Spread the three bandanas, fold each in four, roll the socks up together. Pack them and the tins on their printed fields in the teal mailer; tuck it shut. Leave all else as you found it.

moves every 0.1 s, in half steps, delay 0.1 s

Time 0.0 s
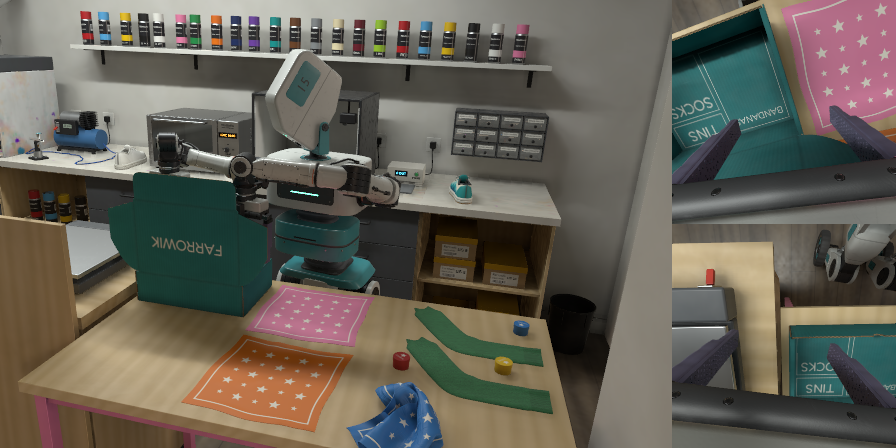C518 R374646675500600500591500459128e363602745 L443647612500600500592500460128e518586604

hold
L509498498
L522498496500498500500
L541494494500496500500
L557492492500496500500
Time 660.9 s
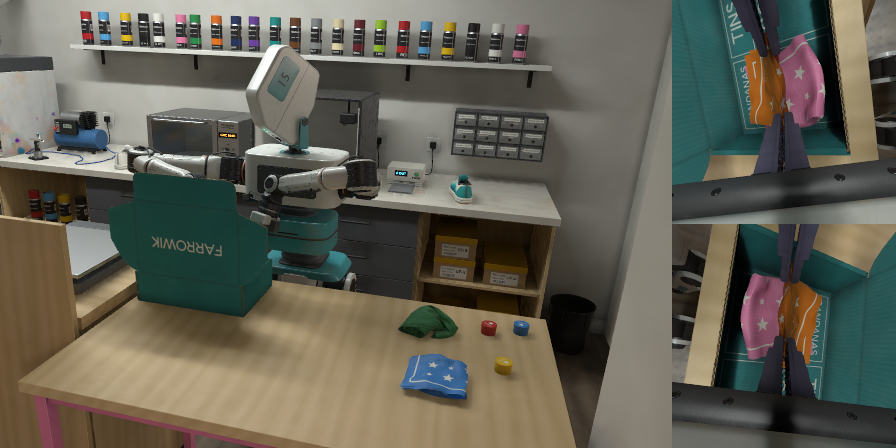C518 R417665637531586460475466409005e339602712 L442665632471592473525535590003e523583612

R489452473493500500500e503480500 L490454470494500502500
R490454467491500502500 L489456466492500503500
R488456464490500503500 L488456461490500503500
R487458460488500504500 L487460460490498503500
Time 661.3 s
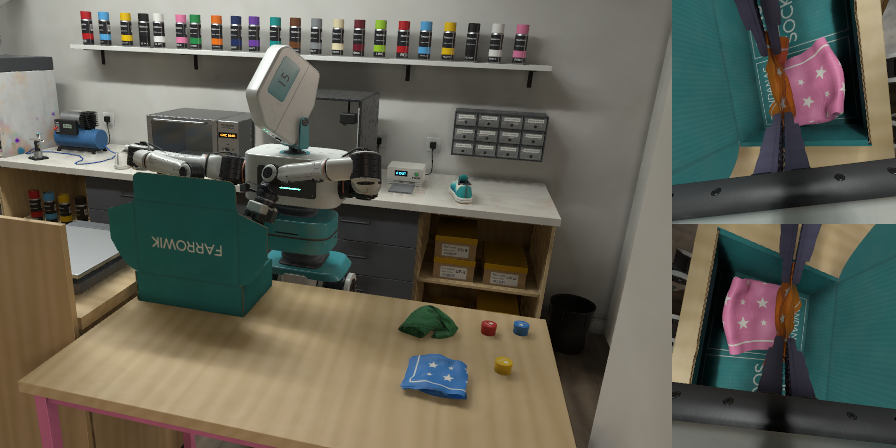C518 R415654631530584455476461411005e339598712 L439655625470590469525539589003e526579613

R486462458487500503500 L486464458488498504500
R486472455485500504500 L486472455485500504500
R485482451484500505500 L486480453485500504500
R485494451485500504500 L486494453485500504500
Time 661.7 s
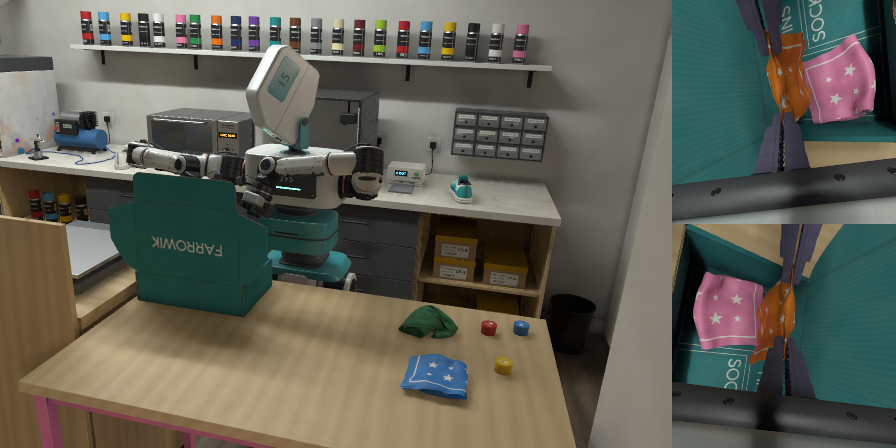C518 R412646622528581448477453415005e339596710 L436647616468586461523547585003e527576615

R488504454487500503500 L488504454485500504500
R489508466490500503500 L490508464488500504500
R492506476491500502500 L493506475492500503500
R497504487494502502500e500496497 L497504487496500501500
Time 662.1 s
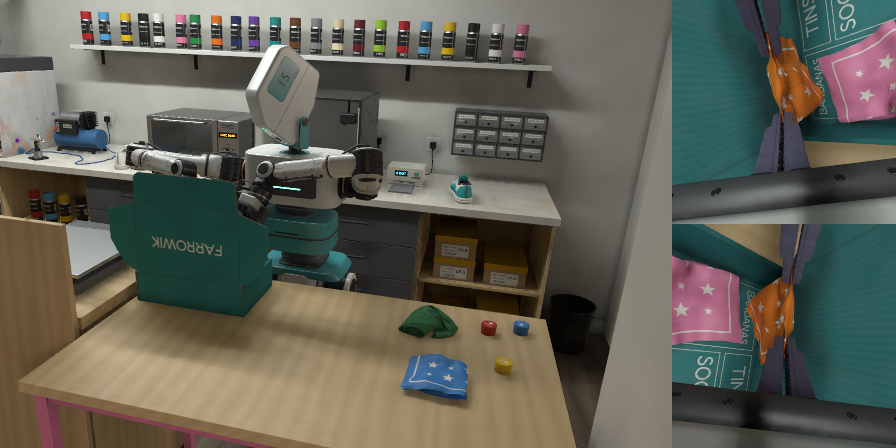C518 R409646612526576441479445420005e340597707 L434647607466581453522556580003e527577614

hold
L500500500
hold
hold
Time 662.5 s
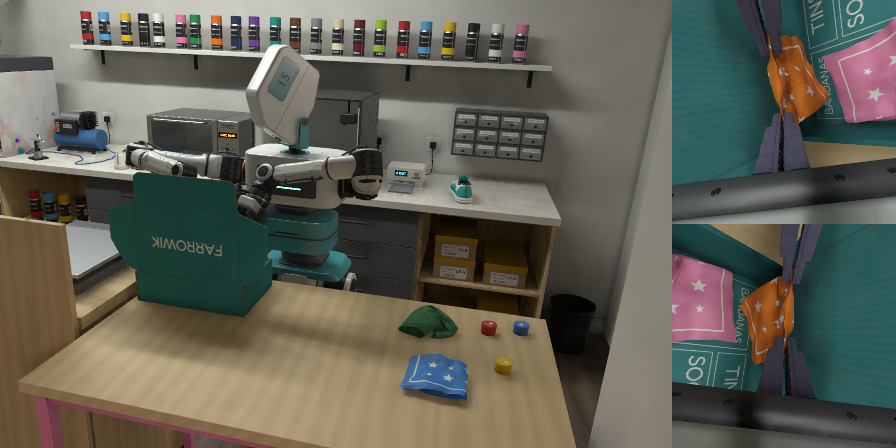C518 R409647611525575439478442421005e340597706 L433647605465580451522557579003e526578614

hold
hold
hold
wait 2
R500506500 L502504503
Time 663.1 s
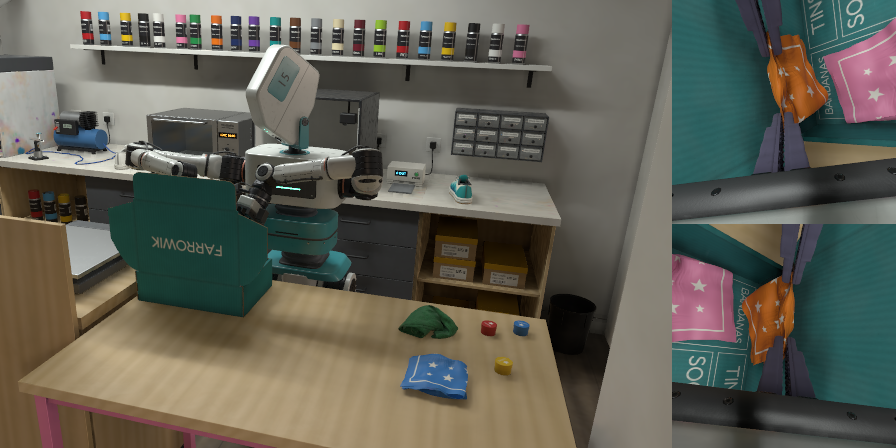C518 R409647611525575439478443421005e340597706 L433647605465580451522557579003e526578614

R501514502502500499500 L503510508
R504522505 L504518512503500500500
R505530506503500498500 L508522517504500499500
R504534509504500499500 L510522523504500499500
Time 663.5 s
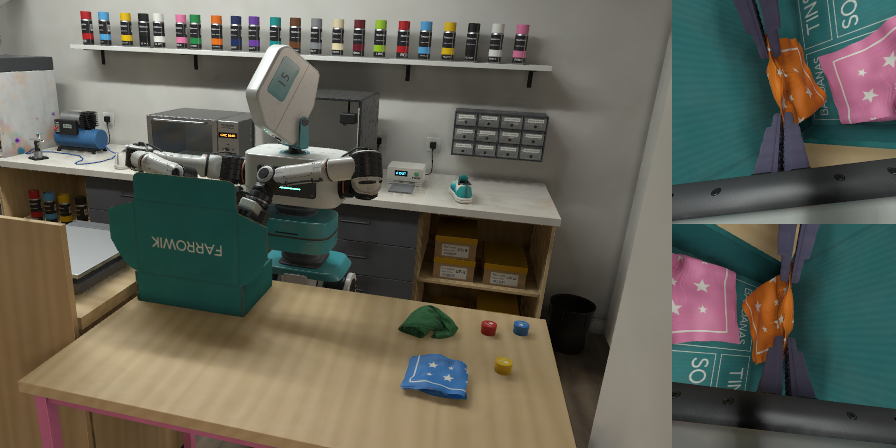C518 R409651611526575440478444420005e340598706 L434650607465581452521556580003e526579613

R506534511504500499500 L509520526504500499500
R507532512504500499500 L509520526506500498500e496500501
R507530515504500499500 L509524526505500496500
R503528518506500501500 L508526524506500498500
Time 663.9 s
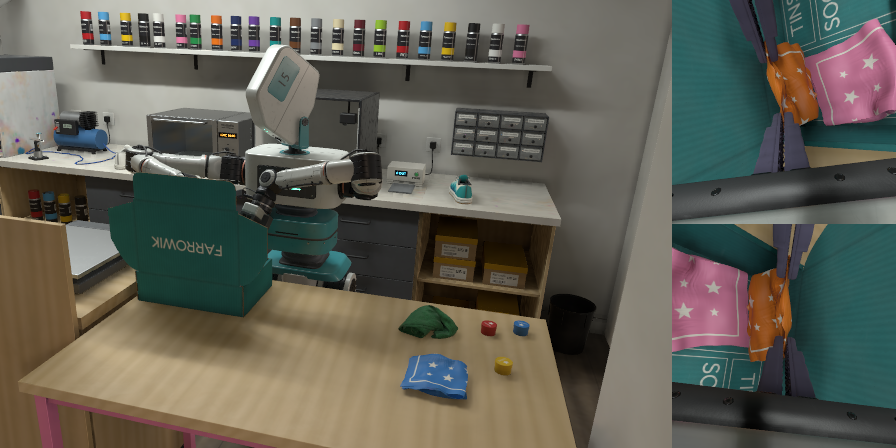C518 R411658614527577442477447418005e340600706 L436655612466583455522553582003e526580613

R502526519507500500500 L509528521506500498500
R503526518 L507530520506500498500
R503526518506502501500 L507530520506500498500
R503526523507502500500 L507528520506500498500
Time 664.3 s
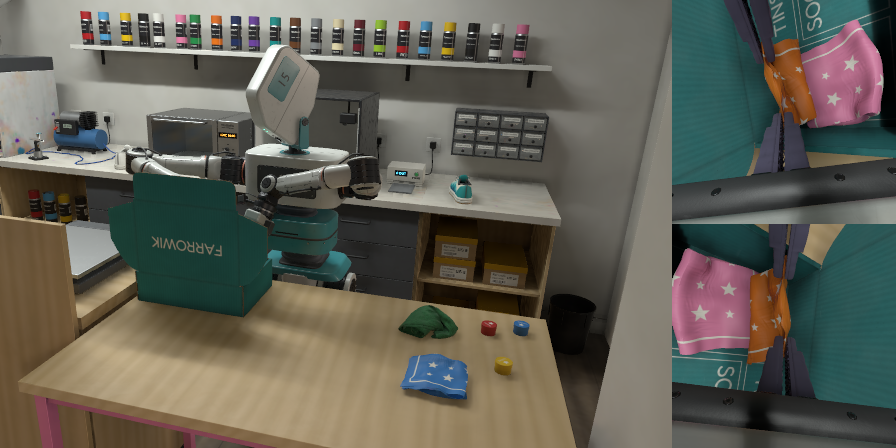C518 R412664618528579446477450416005e339602706 L437661617467585459523549584003e524582612

R504526525509500498500 L507530520509500498500
R503526528509500498500 L506530521509502498500
R505526529509500498500e501498504 L506528521510502497500
R506524531512500499500 L506528521512500496500
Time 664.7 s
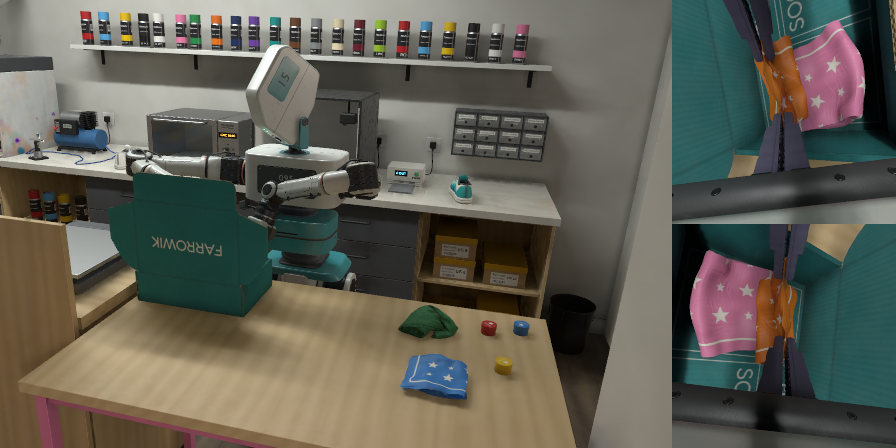C518 R414669623529582451476456413005e339603707 L439668621468588465524544587003e523586611

R506522531513500497500 L506526521512500496500
R507524530515500496500 L507526522512500496500
R506522528515500496500 L506526521513500497500e500508497
R505516524513500497500 L505520516513500497500e503508498
